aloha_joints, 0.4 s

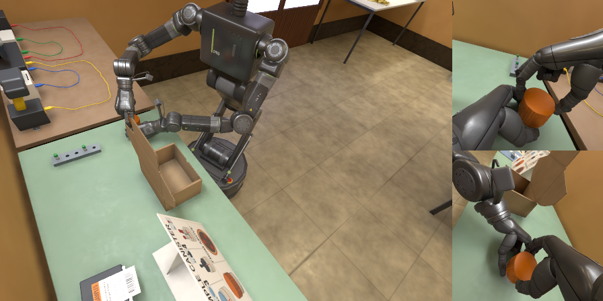R joints 37 47 -40 105 59 -65 -3, 477 -205 875, 0 -1 -100, 75 66 0, 56, tips 15 12 124, 24 82 125, 7 83 125, -10 41 58, -21 40 53. L joints 36 2 -58 72 38 -29 57, 478 -199 822, -14 -80 -59, -98 18 0, 51, tips 15 -15 124, 24 -80 126, 6 -81 126, -10 -43 56, -22 -41 51. Torso joints 320. Base. Camera 964 510 1648, -60 -27 -76, -55 83 14
[0.631, 0.038, -1.010, 1.263, 0.667, -0.510, 0.998, 0.53, 0.015, -0.015, 0.124, 0.024, -0.080, 0.126, 0.006, -0.081, 0.126, -0.010, -0.043, 0.056, -0.022, -0.041, 0.051, 0.643, 0.822, -0.696, 1.832, 1.037, -1.137, -0.051, 0.58, 0.015, 0.012, 0.124, 0.024, 0.082, 0.125, 0.007, 0.083, 0.125, -0.010, 0.041, 0.058, -0.021, 0.040, 0.053, 0.320, 0.000, 0.000, 0.000]

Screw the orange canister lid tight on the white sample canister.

[0.629, 0.039, -1.009, 1.264, 0.665, -0.510, 0.999, 0.37, 0.018, -0.050, 0.114, 0.022, -0.062, 0.122, 0.006, -0.062, 0.121, -0.011, -0.042, 0.056, -0.022, -0.041, 0.051, 0.565, 0.651, -0.686, 1.989, 0.362, -1.522, 0.891, 0.43, 0.018, 0.048, 0.115, 0.022, 0.062, 0.122, 0.006, 0.064, 0.121, -0.011, 0.042, 0.057, -0.021, 0.040, 0.053, 0.320, 0.000, 0.000, 0.000]
